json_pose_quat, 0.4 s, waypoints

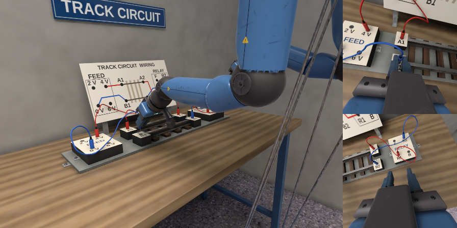R 453 -268 209, 64 -9 -77, -13 -99 0, 38. L 566 166 101, 74 0 -67, 0 -100 0, 12. Base. Camera -102 607 342, 72 -65 -26, -68 -74 -4
{"right": {"position": [0.453, -0.268, 0.209], "rotation": [0.023, 0.937, -0.063, 0.342], "gripper": 0.038}, "left": {"position": [0.566, 0.166, 0.101], "rotation": [0.000, 0.914, 0.000, 0.407], "gripper": 0.012}, "base": [0.000, 0.000, 0.000]}

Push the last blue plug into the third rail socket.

{"left": {"position": [0.568, 0.165, 0.084], "gripper": 0.000}}
